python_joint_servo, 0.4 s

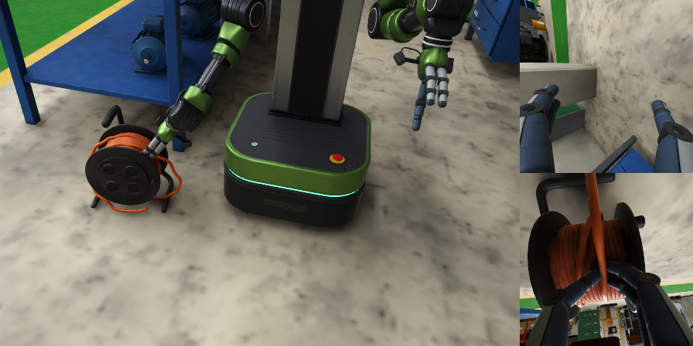R joints 24 -9 61 -49 -77 3, 252 -458 224, 17 -60 -79, 98 20 6, 6, tips 0 -16 146, 12 8 148, -12 7 147. L joints 15 -18 140 3 -112 -14, 428 280 604, 77 0 -64, -64 0 -77, 126, tips 0 75 145, 12 -74 147, -12 -74 147. Torso joints 280. Camera 1296 75 1042, -78 -13 -61, -21 98 7
right.servo_j([0.418, -0.158, 1.056, -0.857, -1.342, 0.051])
right.gripper.move(0.006)
right.move_thumb(0.000, -0.016, 0.146)
right.move_index(0.012, 0.008, 0.148)
right.move_middle(-0.012, 0.007, 0.147)
left.servo_j([0.262, -0.317, 2.442, 0.050, -1.955, -0.238])
left.gripper.move(0.126)
left.move_thumb(0.000, 0.075, 0.145)
left.move_index(0.012, -0.074, 0.147)
left.move_middle(-0.012, -0.074, 0.147)
torso.move(0.280)

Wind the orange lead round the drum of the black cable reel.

right.servo_j([0.249, -0.078, 0.789, -0.883, -1.336, 0.363])
right.gripper.move(0.000)
right.move_thumb(0.000, 0.020, 0.124)
right.move_index(0.012, -0.021, 0.131)
right.move_middle(-0.012, -0.020, 0.131)
